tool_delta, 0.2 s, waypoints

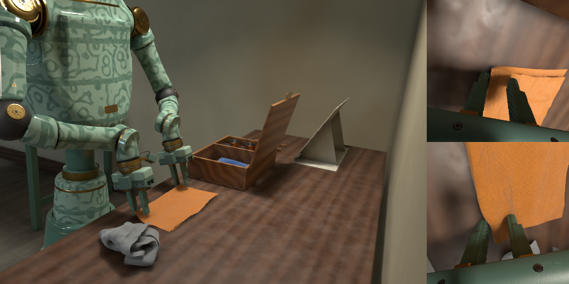R -177 493 957, 26 96 -12, 89 -29 -36, 26. L -78 493 1182, 27 95 -13, 88 -30 -38, 26. Base. Camera 516, 2 28 96, 100 -7 0

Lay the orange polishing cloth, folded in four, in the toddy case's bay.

R500500500500500500500 L500501501500500500500 B500500500
